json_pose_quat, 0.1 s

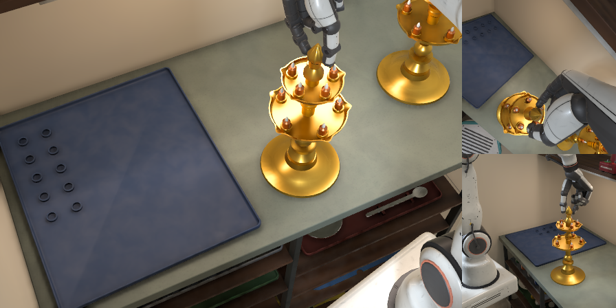R 504 -88 363, -34 1 -94, 94 -5 -34, 24, tips 21 35 177, 22 99 178, 9 62 105, -14 57 93, -31 55 84. Base. Camera -40 506 1182, 46 -34 -82, -60 -80 -1
{"arm": {"position": [0.504, -0.088, 0.363], "rotation": [0.123, -0.712, -0.680, 0.123], "gripper": 0.024, "thumb": [0.021, 0.035, 0.177], "index": [0.022, 0.099, 0.178], "middle": [0.009, 0.062, 0.105], "ring": [-0.014, 0.057, 0.093], "little": [-0.031, 0.055, 0.084]}, "base": [0.000, 0.000, 0.000]}

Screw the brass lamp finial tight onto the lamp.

{"arm": {"position": [0.504, -0.086, 0.363], "rotation": [0.101, -0.582, -0.795, 0.139], "thumb": [0.022, 0.035, 0.177], "index": [0.022, 0.098, 0.178], "little": [-0.030, 0.055, 0.084]}}
